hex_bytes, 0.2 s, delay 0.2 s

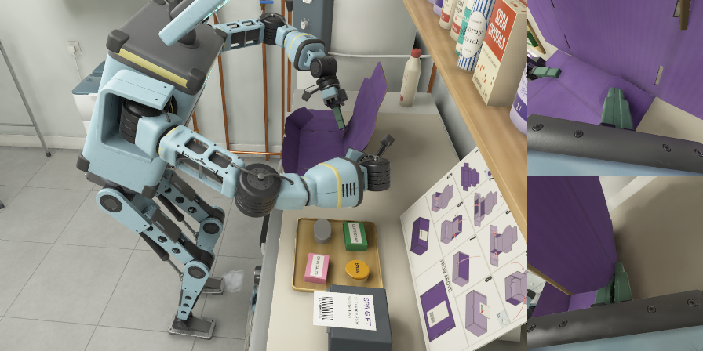R 253 711 1016, -4 36 93, 92 37 -10, 2. L 238 720 1197, 25 70 -66, 36 57 74, 0. Base. Camera 1631, -2 61 79, 100 3 0

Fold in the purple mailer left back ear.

800800800800800800FF086F8AE6CA8968C9760FFF800800800
